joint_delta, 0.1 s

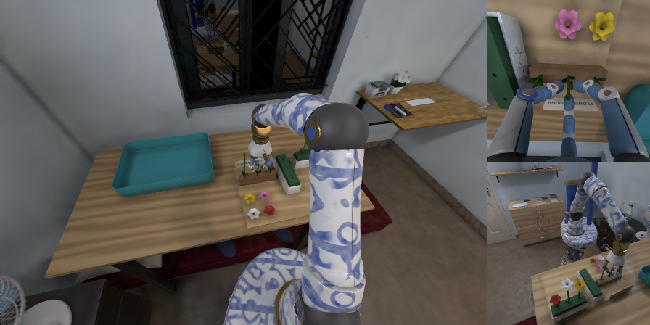R joints -5 34 16 92 -10 55 -56, 537 142 108, 0 0 -100, 17 99 0, 19, tips 0 -17 147, 15 9 147, -15 9 147. Torso joints 475. Base. Camera 18 158 717, 66 6 -75, 9 -100 0

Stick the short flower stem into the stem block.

R500500500500500500500490t500505500i495497500m505497500 B500500500
